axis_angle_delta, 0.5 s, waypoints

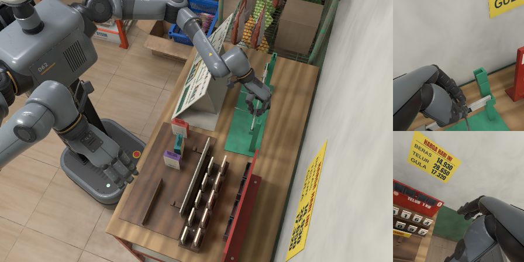R 587 -186 524, 0 0 -100, 100 0 0, 96, tips 17 -13 122, 29 106 123, 6 107 125, -18 107 121. L 713 334 205, 11 -25 -96, -93 -37 -1, 7, tips 17 -34 124, 24 -57 126, 6 -57 124, -13 -42 57. Camera 971 -327 1323, -30 37 -88, 79 61 -2

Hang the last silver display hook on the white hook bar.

right position: 0.0 0.0 0.0
left position: 0.0 0.0 -1.1; rotation: 0.23 -0.97 -0.02 2.1; gripper: 0.0; thumb: 0.3 -1.7 -0.6; index: -0.1 1.1 -0.4; middle: 0.0 0.6 -0.3; ring: 0.0 0.1 0.1
